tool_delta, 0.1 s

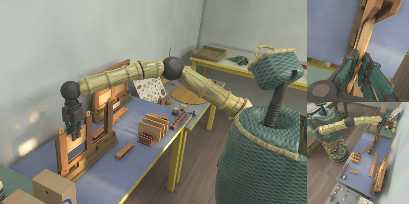R -311 765 1072, 1 100 -1, 89 -1 -46, 13. Base. Camera 995, 4 46 89, 100 -8 0

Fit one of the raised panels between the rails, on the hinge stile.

R500499537500500500487 B500500500
